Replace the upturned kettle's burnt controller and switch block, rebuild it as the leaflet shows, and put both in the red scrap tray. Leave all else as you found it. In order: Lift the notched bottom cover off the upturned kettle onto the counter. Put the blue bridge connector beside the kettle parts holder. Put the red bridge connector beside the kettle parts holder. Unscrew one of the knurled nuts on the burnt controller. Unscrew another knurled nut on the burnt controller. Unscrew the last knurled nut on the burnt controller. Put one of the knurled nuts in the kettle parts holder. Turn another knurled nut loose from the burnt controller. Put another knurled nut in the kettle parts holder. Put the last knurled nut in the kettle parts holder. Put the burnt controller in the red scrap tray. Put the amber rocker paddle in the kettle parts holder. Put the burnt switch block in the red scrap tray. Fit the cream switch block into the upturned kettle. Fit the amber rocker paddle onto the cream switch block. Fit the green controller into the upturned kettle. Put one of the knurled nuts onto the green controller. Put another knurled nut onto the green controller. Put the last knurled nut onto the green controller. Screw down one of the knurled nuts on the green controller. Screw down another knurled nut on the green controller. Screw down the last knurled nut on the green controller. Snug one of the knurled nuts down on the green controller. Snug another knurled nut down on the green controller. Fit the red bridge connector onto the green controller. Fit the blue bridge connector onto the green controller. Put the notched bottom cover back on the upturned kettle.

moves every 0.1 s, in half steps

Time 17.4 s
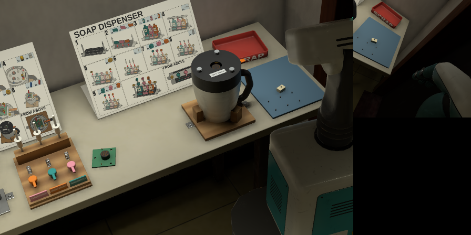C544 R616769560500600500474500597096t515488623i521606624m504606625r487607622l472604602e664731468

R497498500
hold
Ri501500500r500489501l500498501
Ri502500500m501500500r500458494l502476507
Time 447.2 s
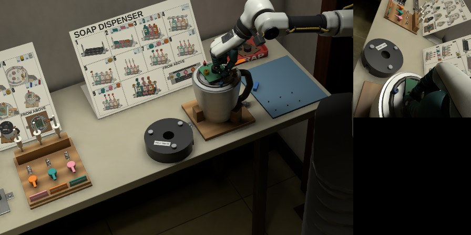C544 R508785591500600499400500491000t523550620i517554624m507544565r490542557l478542552e612751597

R503486508t492477505i498513501m500500507l501498505
R504482507t491474505i498515501m500500504
R503482506t488476504i498509501m500500502r500500502
R501486499t494488501i499503500m499500502r500500502l500500502
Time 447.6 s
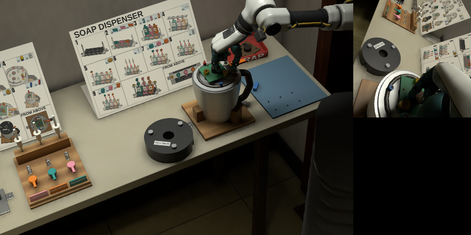C544 R509782593500600500400500492018t513523625i515568625m507543571r490541563l479540556e612747599

R497490494t499500500i500499500m499500502r500500502
Rt502505500m500500502r500500502l500500502
Rm500500502r500500502
Rt502503500m500500502
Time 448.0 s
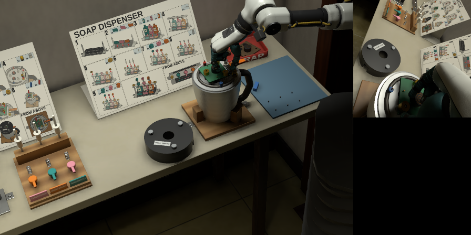C544 R509782592500600500400500492015t514526625i515567625m506543573r490541565l478540559e612747600

hold
Rl501499501
R500500497500496500500t500501500
R500506497500468500500t501506499i501494499m500500499l501499500
R499512499500438500500t500501500i500499500m500501500
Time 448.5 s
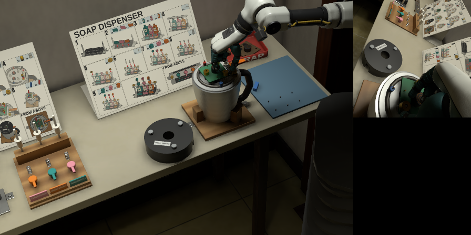C544 R509783592500600500401500484012t515528624i515566625m506543574r490541566l479539559e612745601

R497508500500422500500
R499502499500418500500m500500501
R497498497500418500500l500500501
R497496497499422501500
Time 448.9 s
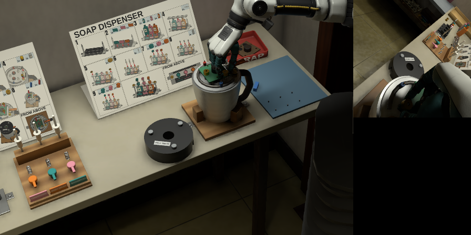C544 R509784593501600500420501440012t515528625i515566625m506544574r490541566l479539559e604746601

R499500496499448501500
R500504497500478500500
R503506497
R503504497t500506500i500495500
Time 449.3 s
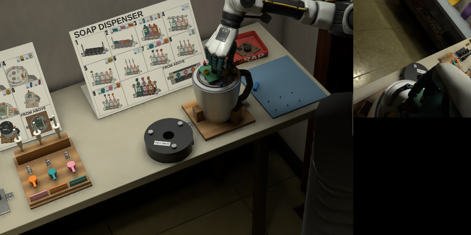C544 R509785592500600500442500418012t515528625i515566625m506543574r490541566l479539560e597750599

hold
Ri500495500
Rt500501500i501494500
Ri501494500
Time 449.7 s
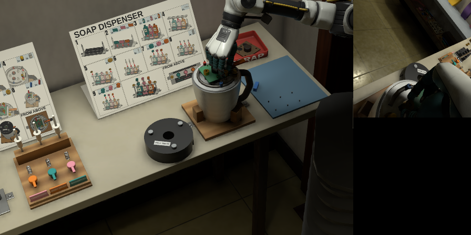C544 R509785592500600500442500418007t515531625i515562626m506543574r490541566l479539560e597750599

Rt500500499i501493499
Rt500504499i500497499
R500500500t501514496i502488496m500500498r500500499l500500499
Rt502524492i503480492m500500497r500500497l500500497
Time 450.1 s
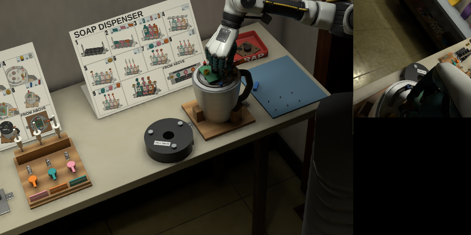C544 R509785592500600500442500418006t515531625i516560626m506544574r490541565l479539559e597750598

Rt503530488i505474488l501500497
R499500499500502500500t502529489i505474488m500500497r500500497
R499500499500512500500m500500497r500500497l501501497
R499500499500520500500m500500497
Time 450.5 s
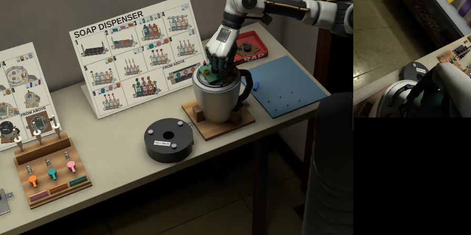C544 R509785592500600499438500422004t516532625i516559625m506544570r490541561l479539556e598749599

R500500500500526500500m500500497r500500497
R500498500501528501500m500500497r500501497l500500498
R497498500503528500500
R497500500501528499500m500500497r500501497l500500498
